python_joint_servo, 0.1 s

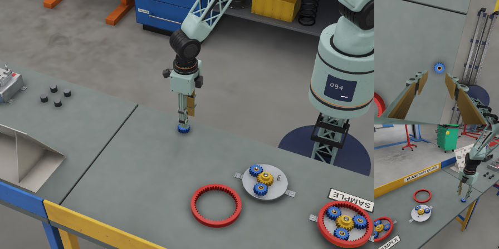R joints 38 44 98 1 39 -133, 667 -494 88, 0 2 -100, -100 -6 0, 61. Torso joints 166. Camera 1998 112 1479, -65 -30 -70, -41 91 -1
arm.servo_j([0.666, 0.770, 1.707, 0.024, 0.678, -2.320])
arm.gripper.move(0.061)
torso.move(0.166)

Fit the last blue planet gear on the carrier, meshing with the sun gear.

arm.servo_j([0.685, 0.793, 1.705, 0.007, 0.643, -2.343])
